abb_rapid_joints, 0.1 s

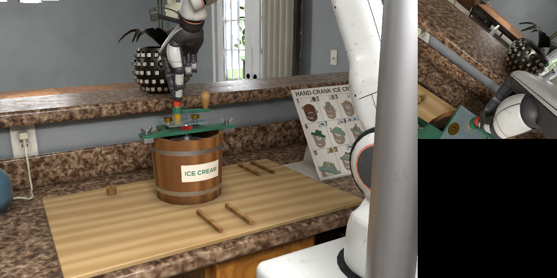R joints -9 15 84 -22 53 -2, 724 99 287, -2 -2 -100, 100 0 -2, 0, tips 22 57 177, 24 75 179, 9 62 106, -14 57 94, -30 55 84. Torso joints 572. Base. Camera -346 516 430, 88 -42 -24, -44 -90 -3
MoveAbsJ [-8.6,14.9,84.4,-22.2,52.9,-1.6], vmax, fine, tool0;
g_MoveTo 0.0;
Set_thumb [21.7,56.6,177.3];
Set_index [23.7,74.9,178.9];
Set_middle [8.9,61.6,105.7];
Set_ring [-14.0,57.5,94.0];
Set_little [-30.1,55.4,84.4];
Set_torso [571.7];
Set_base [0.0,0.0,0.0];

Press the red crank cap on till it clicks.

MoveAbsJ [-8.6,14.2,85.5,-21.7,51.2,-1.0], vmax, fine, tool0;
Set_thumb [21.7,60.6,175.3];
Set_index [23.7,69.9,176.9];
Set_middle [8.9,60.6,100.7];
Set_ring [-14.0,57.5,90.0];
Set_little [-29.1,55.4,80.4];
Set_base [-0.1,0.0,0.0];
